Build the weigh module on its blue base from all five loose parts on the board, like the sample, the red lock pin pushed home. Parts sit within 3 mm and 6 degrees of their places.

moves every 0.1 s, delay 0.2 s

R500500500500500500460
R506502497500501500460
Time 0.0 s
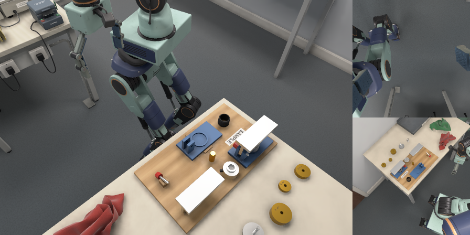C552 R448622395500600499452499412138e417545478

R514506492500501500460
R525511485500502500460
R535515478500503500460
R540517476500503500460e516488459
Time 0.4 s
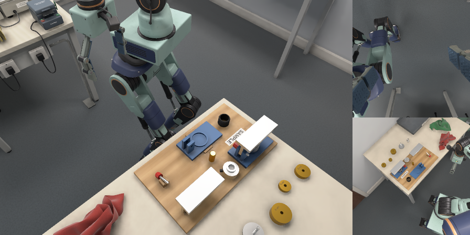C552 R454625391500600500450500413108e419543472

R543518475500503500460e518490457
R542517475499503500465e520492457
R543517474499503500500e521495457
R542518475499504499500e520499456
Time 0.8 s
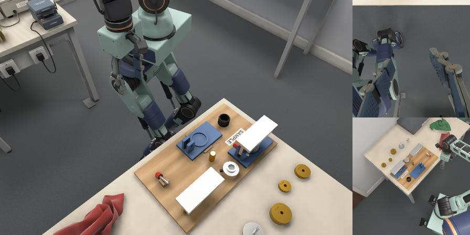C552 R469631382499600501447500415057e426539458

R542518474499504499500e520503456
R542518474499503499500e521507456
R543518475499503500500e522511456
R543518475499503500500e522513457
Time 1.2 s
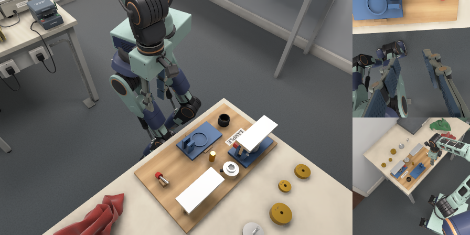C552 R490640370499600501442500419044e438539433

R543519475499503499500
R543519474499504499500
R542519474499504500500
R542518475499503500500
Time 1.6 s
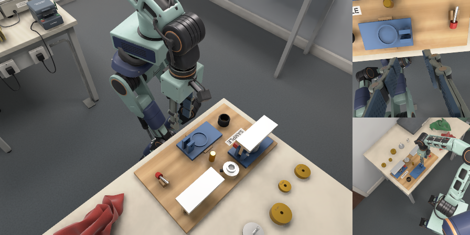C552 R509648359500600501437500422044e448546414

R543518474499503500500
R543519474499503499500
R542520474498503499500
R540521476498503500500
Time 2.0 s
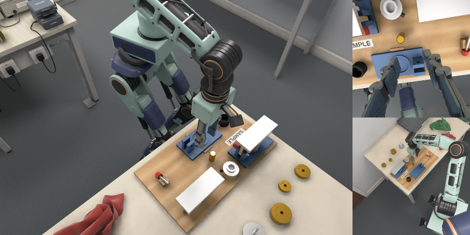C552 R525654350499600501434500425044e459553402

R536521478499503500500
R526522485
R511522492499501499500
R502515498
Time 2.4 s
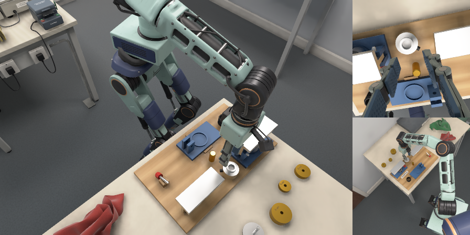C552 R542663340499600501431500428044e474565391

R499507500
hold
hold
R500501500
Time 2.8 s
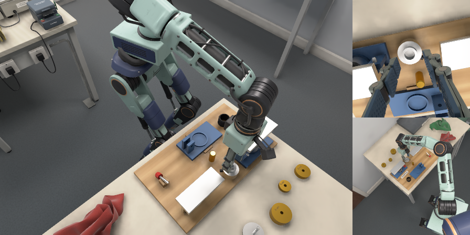C552 R543669340500600500431500428044e476570389

R501508500
R502516501499500499500
R502518501
R501514501500500499460
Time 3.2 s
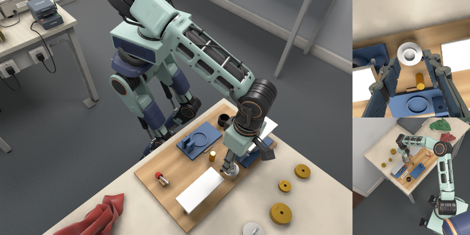C552 R544672340501600499430500428044e477571388

R501508500500500499460
R500503499500501500460
R500500500500501500464
R500500500500500500500
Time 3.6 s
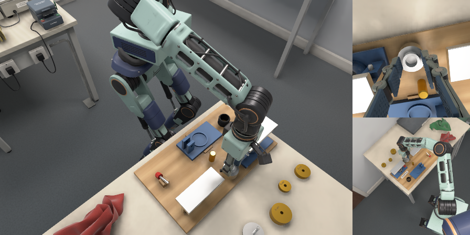C552 R544676340501600499430500428029e477573387

hold
hold
hold
hold
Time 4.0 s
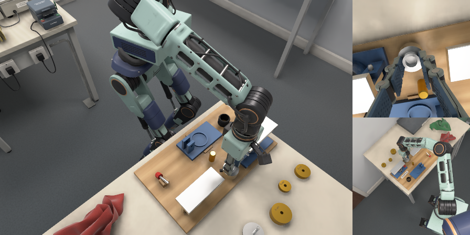C552 R544676340501600499430500428029e477573387

R500489500
R498477502500502500500
R495466506499506500500
R491463512500510500500
R487472517500514500500
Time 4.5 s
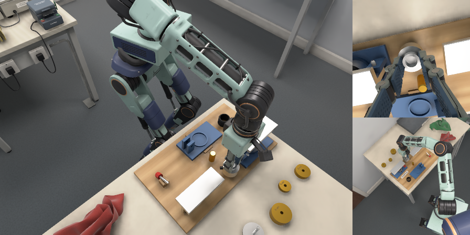C552 R543668341501600499427500431029e475568390

R484484520501517500500e489474518
R483494522501518500500
R484497522501519500500
R484499522501518500500
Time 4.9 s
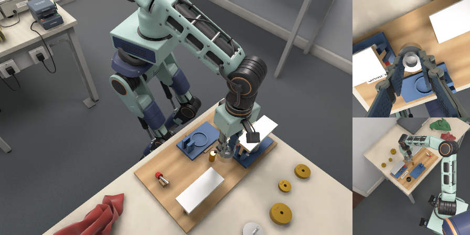C552 R538661348501600499415501448029e471559395

R483499521501518500500
R483499522500518500500
R483499522500518500500
R484501522501518500500
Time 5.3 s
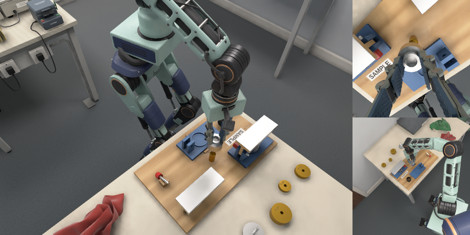C552 R530661358502600498403501476029e466549404

R485503520501517500500
R487507517501514500500
R490511514501511501500
R493515508501507501500
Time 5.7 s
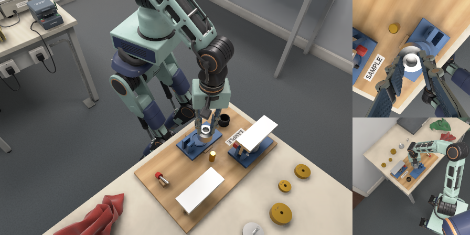C552 R524663366502600498400502499029e464544410

R497515504500504500500
R499509502
hold
hold
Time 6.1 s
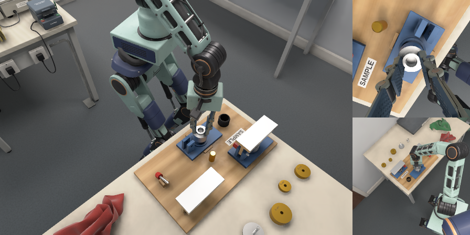C552 R521670369502600499400502509029e465544410

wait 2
R499501500500499500500
R499503500
R499503500500499501500
R499503500
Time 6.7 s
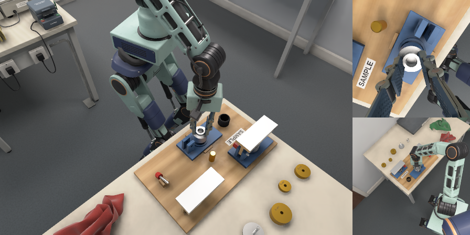C552 R521671369501600499400502508029e465544409

R500503500
R500503500
R500503500e494506495
R500503500e492508494
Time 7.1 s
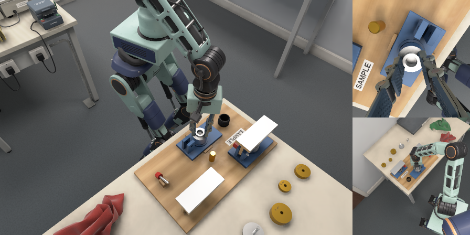C552 R521672369501600499400501507029e465545408

hold
R500500500
hold
hold
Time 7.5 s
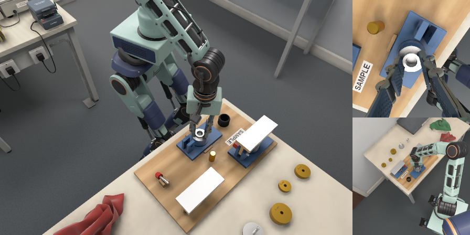C552 R521673369501600499400501507029e463547406

R500499500
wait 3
R500500500500500500514
R500500500500500500513
hold
hold
R500497500
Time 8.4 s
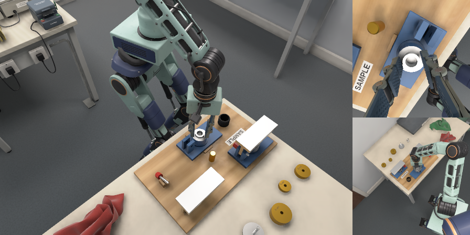C552 R521673369500600499400501507042e463547406

R501490499
R504484493500500500492
R510484480
R516489469
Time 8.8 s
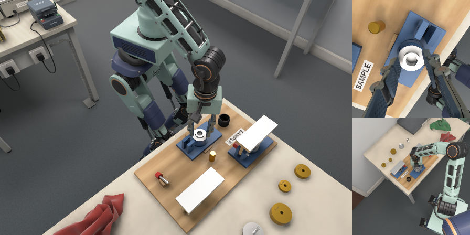C552 R521671368501600499400501507040e463546407

R519496465
R517502469
R511506478
R506506487
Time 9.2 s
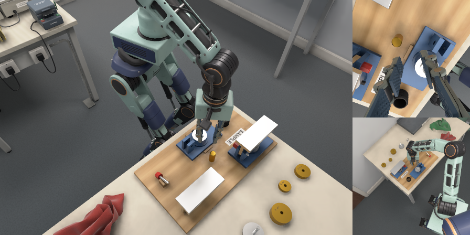C552 R527666357501600499400501507034e466551402

hold
R501501499
hold
hold
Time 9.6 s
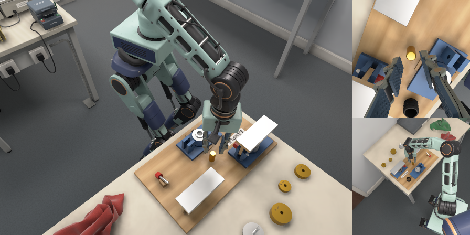C552 R531668351501600499400501507034e469556398

R500507500500499499500
R500514500
R499517501500500500500
R500515501
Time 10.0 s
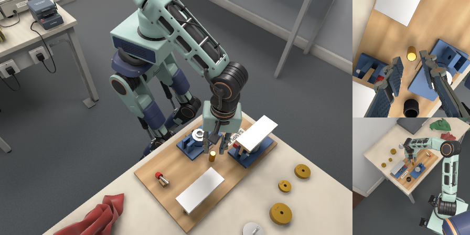C552 R531670351501600499400501507034e469556397

R500513500
R500510500500500500466e498507495
R500506500e497505497
R500503500
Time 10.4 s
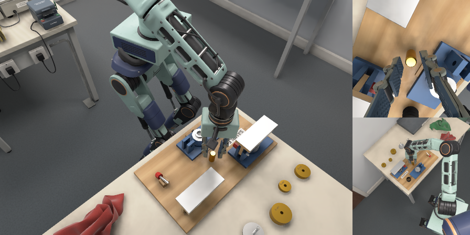C552 R530677351501600499400501507034e469561394

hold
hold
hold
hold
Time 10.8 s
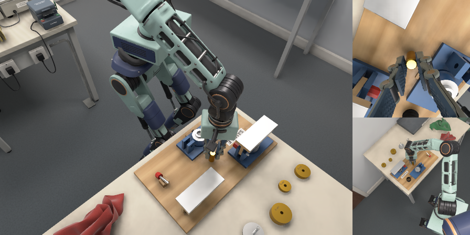C552 R530678351501600499400501507019e469561394

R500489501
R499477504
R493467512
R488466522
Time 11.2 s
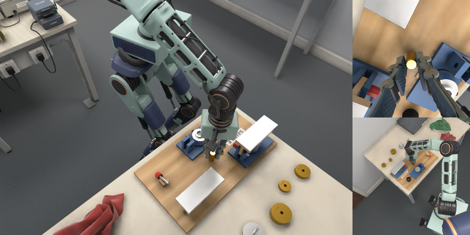C552 R531675351501600499400501507019e468558396

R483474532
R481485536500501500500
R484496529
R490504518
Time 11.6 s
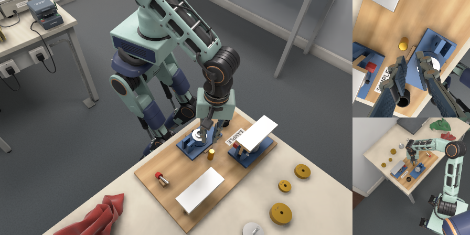C552 R526663360501600498400501506016e463549405

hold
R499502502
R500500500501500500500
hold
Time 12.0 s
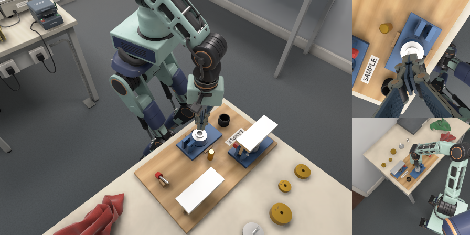C552 R521663369501600498400501507000e460544411

R501501498500500500534
R505503492
R509506483
R514509472
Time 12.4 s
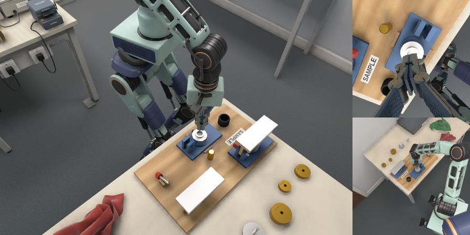C552 R521664368501600499400501507001e460545410

R517510466
R514509471500500501500
R510506481
R505503490
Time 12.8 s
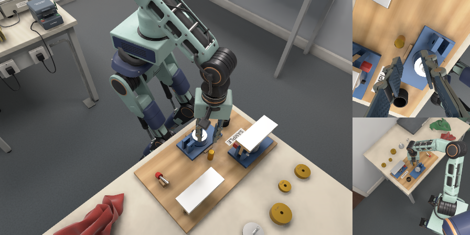C552 R527667358501600499400501507034e464552402

hold
hold
hold
R500507501
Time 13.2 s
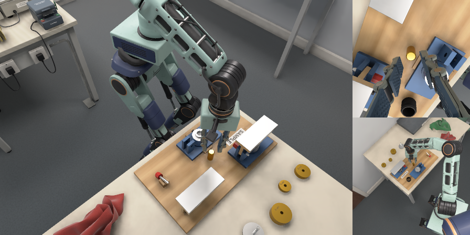C552 R529668352500600499400500507034e467556398

R500515501499499499500
R500518501
R500516500
R500514500
